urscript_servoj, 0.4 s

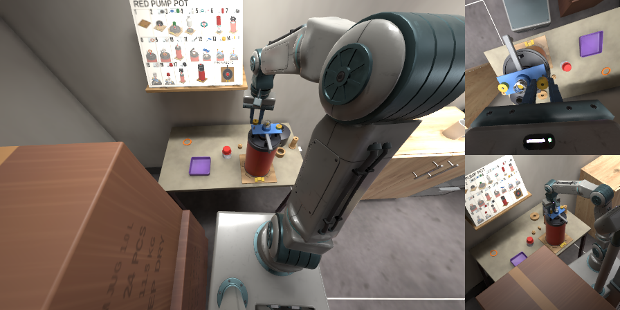R joints 8 11 20 107 -4 63 -160, 487 76 1077, 0 0 -100, 10 99 0, 23. Torso joints 511. Base. Head 2 54. Camera -3 153 1512, 58 2 -81, 4 -100 0
servoj([0.1311, 0.1925, 0.3488, 1.8664, -0.0726, 1.0975, -2.7941])
rq_move(203)
set_torso([0.511])
set_base([0.000, 0.000, 0.0000])
set_head([0.0382, 0.9477])

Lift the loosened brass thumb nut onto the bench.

servoj([0.1930, 0.0540, 0.2794, 1.9879, -0.0116, 1.1107, -2.5815])
rq_move(215)
set_base([0.000, 0.000, 0.0001])
